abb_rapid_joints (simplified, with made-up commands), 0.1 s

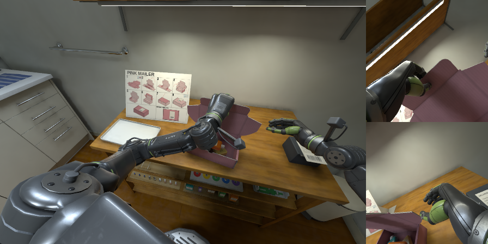R joints 54 40 -53 89 71 -30 66, 625 -88 985, 14 89 -43, 99 -15 0, 26, tips 15 26 125, 21 67 125, 4 67 125, -13 68 122, -28 70 109. L joints 41 27 -49 124 -24 -75 49, 558 109 1058, 80 11 -58, -59 11 -80, 0, tips 15 -45 123, 21 -60 125, 4 -58 124, -13 -56 122, -28 -59 109. Torso joints 398. Base. Head 30 43. Camera 94 42 1373, 63 37 -68, 50 -86 0
T_ROB_R: MoveAbsJ [53.8,40.5,-53.3,88.7,70.6,-29.8,65.8], v10, fine, tool0;
T_ROB_R: g_MoveTo 25.9;
T_ROB_R: Set_thumb [15.0,26.3,124.6];
T_ROB_R: Set_index [21.0,67.1,125.1];
T_ROB_R: Set_middle [3.8,67.2,125.2];
T_ROB_R: Set_ring [-12.9,68.3,121.5];
T_ROB_R: Set_little [-28.0,69.6,108.8];
T_ROB_L: MoveAbsJ [41.2,27.1,-48.6,124.0,-23.8,-74.8,48.7], v10, fine, tool0;
T_ROB_L: g_MoveTo 0.0;
T_ROB_L: Set_thumb [15.5,-44.8,123.1];
T_ROB_L: Set_index [21.0,-60.2,125.0];
T_ROB_L: Set_middle [3.9,-58.3,124.4];
T_ROB_L: Set_ring [-12.7,-56.3,121.7];
T_ROB_L: Set_little [-28.2,-58.8,109.3];
Set_torso [398.1];
Set_base [0.0,0.0,0.0];
Set_head [30.2,42.6];

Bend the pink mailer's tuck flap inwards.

T_ROB_R: MoveAbsJ [53.9,40.3,-53.4,88.4,70.9,-29.7,65.5], v20, fine, tool0;
T_ROB_R: g_MoveTo 25.7;
T_ROB_R: Set_thumb [15.2,26.0,123.9];
T_ROB_R: Set_index [21.1,67.4,125.1];
T_ROB_R: Set_middle [3.8,67.6,125.2];
T_ROB_R: Set_ring [-12.9,68.2,121.6];
T_ROB_R: Set_little [-28.0,69.4,108.8];
T_ROB_L: MoveAbsJ [33.4,29.0,-53.1,118.8,-50.5,-62.3,63.8], v400, fine, tool0;
T_ROB_L: Set_thumb [16.5,-59.4,117.1];
T_ROB_L: Set_index [20.5,-51.7,122.0];
T_ROB_L: Set_middle [3.9,-55.9,123.5];
T_ROB_L: Set_ring [-12.6,-53.4,120.8];
T_ROB_L: Set_little [-27.6,-56.7,108.7];
Set_base [0.1,0.1,0.0];
Set_head [30.0,42.7];
